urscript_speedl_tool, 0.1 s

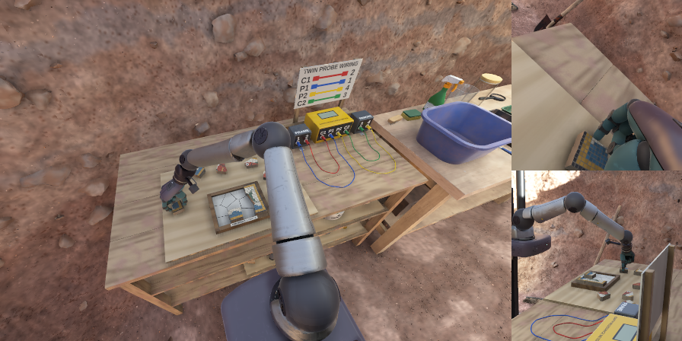R -327 745 459, 0 100 0, -88 0 -47, 28, tips 15 17 124, 15 77 126, 6 44 74, -10 41 66, -21 39 60. Base. Camera 783, 0 75 66, 100 0 0

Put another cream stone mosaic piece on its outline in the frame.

speedl(in_tool([0.000, 0.000, 0.000, 0.00, 0.00, 0.00]), a=5)
rq_move(195)
set_thumb([0.000, 0.013, 0.000])
set_index([0.000, -0.025, 0.000])
set_middle([0.000, 0.000, 0.000])
set_ring([0.000, 0.000, 0.000])
set_little([0.000, 0.000, 0.000])
set_base([0.000, 0.000, 0.00])
